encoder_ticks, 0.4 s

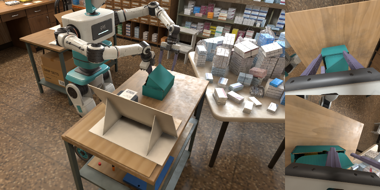R joints 91 16 -97 85 -77 61 61, 474 73 86, -2 43 -90, -6 90 43, 0. L joints 108 41 -118 84 -57 64 -56, 534 181 108, 2 -34 -94, 100 5 0, 90. Torso joints 385. Base. Camera 1050 -1058 811, -40 71 -58, 86 51 3
3079,2233,950,3013,1173,2739,2741,0,3277,2516,705,2999,1395,2775,1416,90,385,0,0,2048

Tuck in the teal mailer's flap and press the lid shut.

3070,2226,943,3000,1168,2736,2735,0,3311,2473,747,2951,1463,2809,1430,48,386,0,0,2048
